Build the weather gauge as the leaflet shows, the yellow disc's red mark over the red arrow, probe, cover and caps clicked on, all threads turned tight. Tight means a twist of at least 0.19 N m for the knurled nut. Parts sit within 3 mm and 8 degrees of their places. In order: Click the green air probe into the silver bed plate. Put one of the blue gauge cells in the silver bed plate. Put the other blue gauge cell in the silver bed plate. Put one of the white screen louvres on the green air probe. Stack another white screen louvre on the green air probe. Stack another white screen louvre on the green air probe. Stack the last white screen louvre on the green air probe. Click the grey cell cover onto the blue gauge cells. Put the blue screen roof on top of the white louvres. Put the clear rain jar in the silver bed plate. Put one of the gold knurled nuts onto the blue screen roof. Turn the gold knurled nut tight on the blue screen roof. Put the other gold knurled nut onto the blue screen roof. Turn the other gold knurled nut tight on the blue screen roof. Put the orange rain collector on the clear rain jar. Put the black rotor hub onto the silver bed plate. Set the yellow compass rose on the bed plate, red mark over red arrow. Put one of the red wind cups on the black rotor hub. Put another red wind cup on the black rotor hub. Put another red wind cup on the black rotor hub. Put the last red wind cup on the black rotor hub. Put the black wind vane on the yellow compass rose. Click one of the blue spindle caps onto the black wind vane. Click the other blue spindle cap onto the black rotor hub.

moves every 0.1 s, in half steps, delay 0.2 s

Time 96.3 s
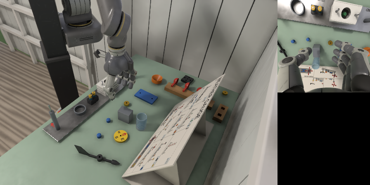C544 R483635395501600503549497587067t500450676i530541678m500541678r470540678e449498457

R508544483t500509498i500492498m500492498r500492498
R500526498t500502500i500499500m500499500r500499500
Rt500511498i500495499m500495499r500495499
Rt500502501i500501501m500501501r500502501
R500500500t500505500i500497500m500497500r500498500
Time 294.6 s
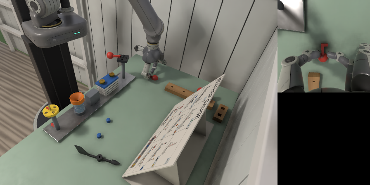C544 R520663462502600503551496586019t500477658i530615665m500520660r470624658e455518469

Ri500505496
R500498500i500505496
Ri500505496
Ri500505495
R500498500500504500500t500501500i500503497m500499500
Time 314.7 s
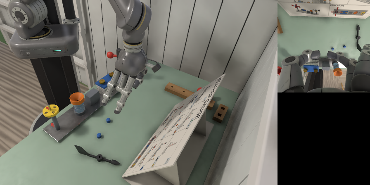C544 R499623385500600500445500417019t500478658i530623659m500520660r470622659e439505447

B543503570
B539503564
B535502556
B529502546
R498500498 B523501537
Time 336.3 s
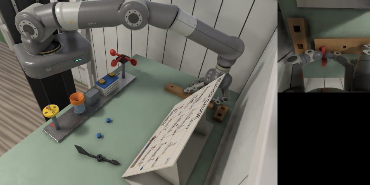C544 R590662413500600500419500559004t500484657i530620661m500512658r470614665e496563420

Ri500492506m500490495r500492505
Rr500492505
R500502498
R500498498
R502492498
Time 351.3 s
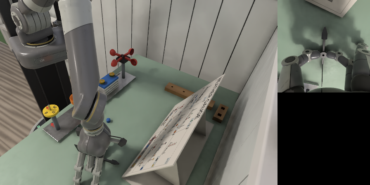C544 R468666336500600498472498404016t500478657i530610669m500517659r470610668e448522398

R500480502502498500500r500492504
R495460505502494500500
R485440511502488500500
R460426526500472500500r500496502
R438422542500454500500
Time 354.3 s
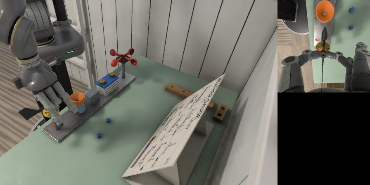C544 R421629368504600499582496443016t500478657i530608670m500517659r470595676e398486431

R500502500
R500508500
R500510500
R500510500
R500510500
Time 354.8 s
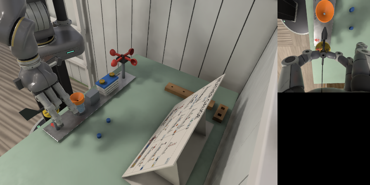C544 R421630368504600498582496443016t500478657i530608670m500517659r470595676e399486430

R500510500
R500510500
R500508500
R500508500
R500510500
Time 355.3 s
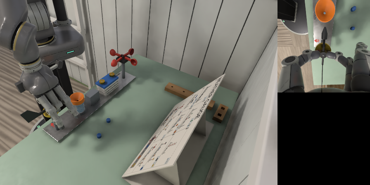C544 R421633368504600499582496443016t500478657i530608670m500517659r470595676e401487428

R500508500
R500504500
hold
hold
R500500500t500504498m500492496
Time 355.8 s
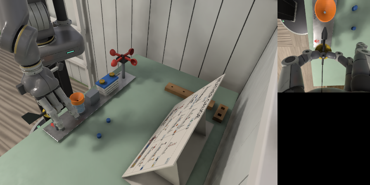C544 R421635368504600498582496443016t500478657i530608670m500517659r470595676e402488426

R500498500t500501500m500499500
R500500500t500499500m500501500
Rt500497500m500502500
R500498500t500496500m500503499
R502490500t500494500i500504497m500507500r500507497
R506470499t500495500i500508494r500517491
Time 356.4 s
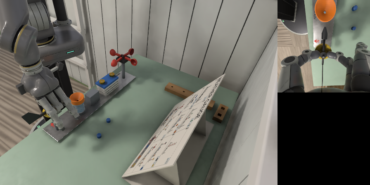C544 R421635368504600498582496443019t500477657i530608670m500519660r470595676e402487427

R515454497t500499500i500510492m500503500r500521487
R549458492502500502500i500508494r500518487
R585476485m500499500r500513489
R605498479502498502500i500512490r500509493
R606516482502498502500i500510491r500506495
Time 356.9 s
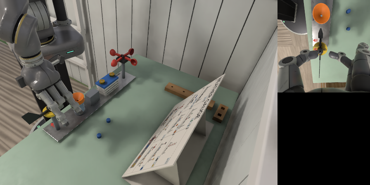C544 R426627367504600498582496443030t500472657i530613667m500525660r470615665e399486431

R602532483502498502500i500508493e581528458
R597548484
R581570487500500500500i500503497r500503497
R557584490500500500500i500504496r500503497
R532584495i500504496
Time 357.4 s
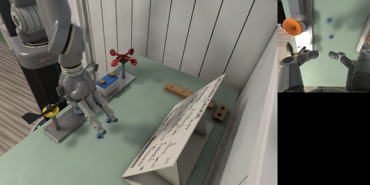C544 R455632362500600500583500444028t500473657i530621660m500525660r470621660e418493421

R515576497i500503497
R504560499r500503497
R498544498
R498524500i500503497r500503497
Rr500503497
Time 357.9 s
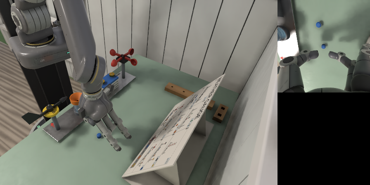C544 R464654361499600501583501444028t500473657i530620661m500525660r470620661e434504409

Ri500503497r500503497
Ri500503497r500503497
Ri500503497r500503497
R498510498i500503497
R497520497r500505496
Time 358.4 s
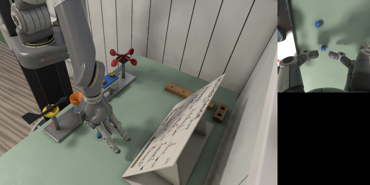C544 R464657361500600500583500444028t500473657i530618663m500525660r470617664e434505407

R498530500i500505496r500506495
R500532500i500506495
R500528500r500505496
R500522500t500504500i500507494m500496500r500506494
R500516500t500505500m500495500
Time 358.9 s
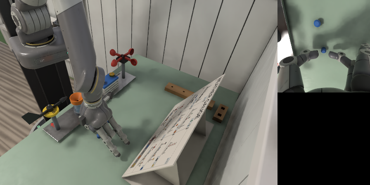C544 R463662360500600500583500444028t500473657i530618663m500525660r470618663e437509404

R500510502m500495500
Rt500504500
Rt500499500
Rt500501499i500498501m500496498r500498502
Rt500503500i500500499m500495500r500501500
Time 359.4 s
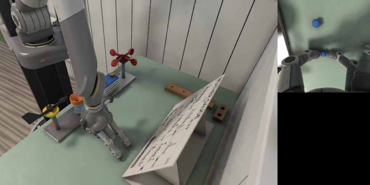C544 R463666360500600500583500444018t500478658i530625657m500519660r470624657e438511402

Rt500504500i500501499
Rt500500501m500501501
Rt500502498i500498502m500496497r500498502
Rt500505497i500493506m500491494r500494505
Rt500507496i500493506m500487493r500491508
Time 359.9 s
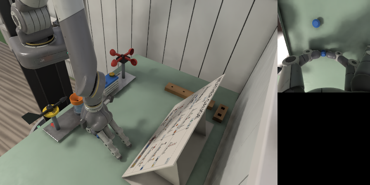C544 R463666360500600500583500444015t500479658i530625656m500517660r470625656e438511402

Ri500492506m500489495r500492507
Rt500508497i500492506m500489495r500492506
Ri500492506m500489495r500492506
R498502500i500492505m500488495r500492506
R498502502i500492505m500488494
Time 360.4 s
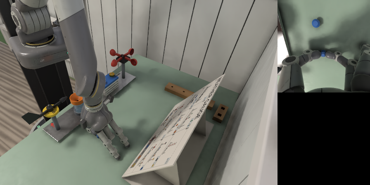C544 R464666360501600500583499444012t500480657i530615664m500515659r470615665e438511402

R498498502i500492505
R498494502i500492505
R498490502i500492505r500497502
R500480502i500492505
R498462500i500492504
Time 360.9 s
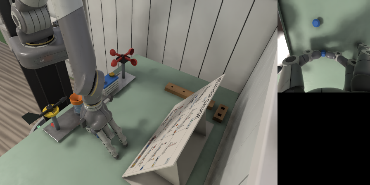C544 R463665360501600500583499444012t500480657i530606670m500515659r470609669e437510402

R494442501
R481422504
R466410507i500497501r500499500
R447410511500502502500
R432416514502502502500r500498501
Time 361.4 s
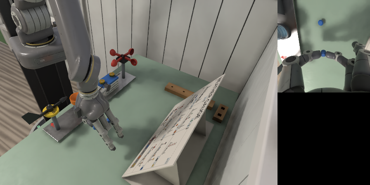C544 R460649361501600500583499444012t500480657i530597675m500515659r470608670e431502410

R419426515r500495503
R411434516502502502500
R406442517
R406450517
R417472517503502503500
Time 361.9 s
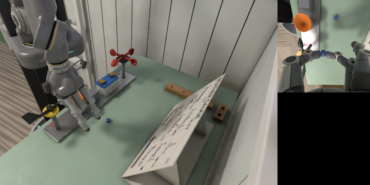C544 R439628365500600499582499443012t500480657i530595676m500515659r470603673e409489425

R430494514
R458518505
R483530503
R496522501
R498508500500500502500
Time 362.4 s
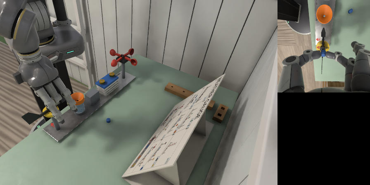C544 R422625368500600501582500442012t500480657i530595676m500515659r470602674e397486433

hold
hold
R500502500502500502500
R498504500
R497508497502500502500
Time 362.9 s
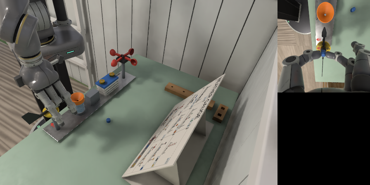C544 R421627368499600501582502442012t500480657i530595676m500515659r470602674e399486432

R495510495
R497508497
R500506500
hold
hold
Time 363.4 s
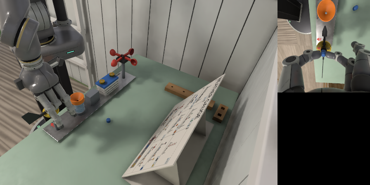C544 R420629367497600502582503442012t500480657i530595676m500515659r470602674e401487429

hold
hold
R502506500
R502510500
R500512500
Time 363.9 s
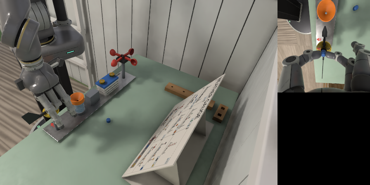C544 R421630367497600502582503442012t500480657i530595676m500515659r470602674e401487429

R500512500
hold
hold
R500502502
R500494502
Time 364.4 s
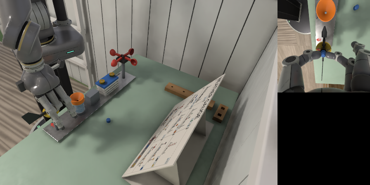C544 R421631367497600502582503442011t500480657i530595676m500515658r470602674e402487428

hold
R500498500
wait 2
R500496500t500504498m500493497
Rt500500499m500499500
R500498500t500498500m500501500
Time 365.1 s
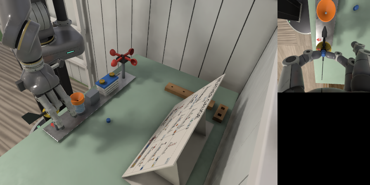C544 R421630367497600502582503442012t500480657i530595676m500515659r470602674e402487428

Rt500497500m500503500
R500496500t500496500m500504499
R502490500t500494500i500508496m500507500r500506496
R508470502500498500500t500496500i500516491r500513491
R523454507500492500500i500517491r500514491
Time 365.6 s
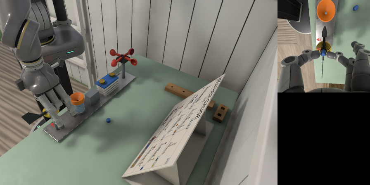C544 R421630367497600502582503442019t500477658i530595676m500519659r470602674e402487429

R558470514498476498500i500516490r500515489
R591500524498462498500i500513491m500501500r500511491
R607524527500456500500i500511491
R609536527500456500500i500508493
R607544527500456498500i500505496
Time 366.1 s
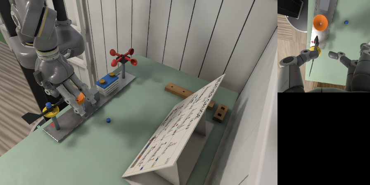C544 R436624372498600500592502461027t500473657i530618662m500524660r470618662e400486433

R602552528501458496500
R593564524501462496500e576530469
R582574519499466496500e579536466
R558580514499476496500e570538462
R533578509501486496500
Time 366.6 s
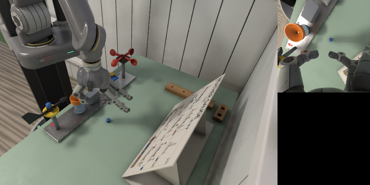C544 R464639379498600500600502500028t500473658i530625657m500524660r470618663e419492424

R514564503
R504546501498498498500
R498524500
R498508500
hold
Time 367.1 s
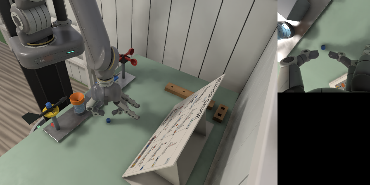C544 R471656381499600500599501510028t500473658i530625657m500524660r470618663e434502416

hold
R498510500
R498520500502500498500
R500528498
R500532498
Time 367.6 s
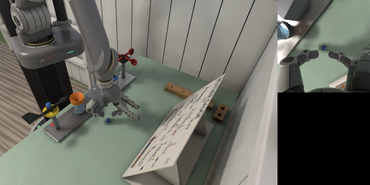C544 R471658381500600500599500510028t500473658i530625657m500524660r470618663e435503414

R500530500
R500522500t500504500m500496500r500506494
R500514500t500505500m500495500
R500508500m500495500
R500504500t500504500
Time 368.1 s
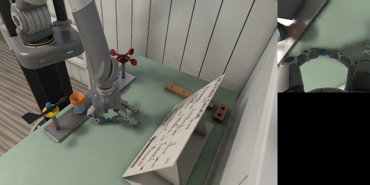C544 R471666381500600501599500510025t500475658i530625657m500523660r470619662e439507410

Rt500500499i500499500m500497499r500505495
Rt500503498i500496503m500492496r500502498
Rt500505497i500493506m500490495r500498502
Rt500507497i500492506m500488494r500495504
Ri500492506m500491496r500494505
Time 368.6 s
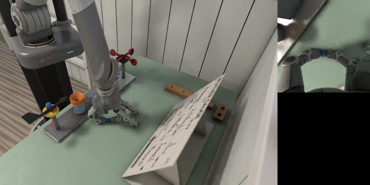C544 R471666380500600501599500510014t500478657i530622659m500516658r470618663e440508409

Rt500508497i500492506m500490496r500493505
Ri500492505r500493505
Ri500492505m500489495r500494504
Ri500492505m500488494r500495503
R496502501t500507497i500492505
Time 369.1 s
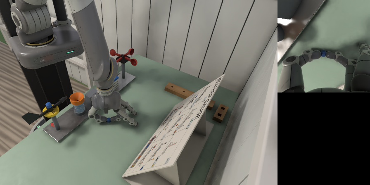C544 R471666380502600500599498510012t500480657i530612667m500516659r470612667e439508409

R496498501
R496492499i500492505
R496486499i500492505
R498472500i500492504
R500448502
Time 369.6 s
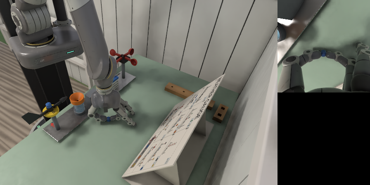C544 R471664380502600501599498510012t500480657i530603672m500516659r470604672e438507409

R503422513
R507402526i500497501r500505497
R511396543
R515402565500502500500
R519418584
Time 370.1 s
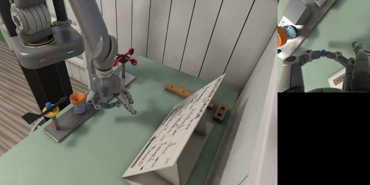C544 R472644385501600500599499510012t500480657i530595676m500516659r470603673e428497420

R522432599
R522446609
R521460615
R520468619502502500500
R520474619
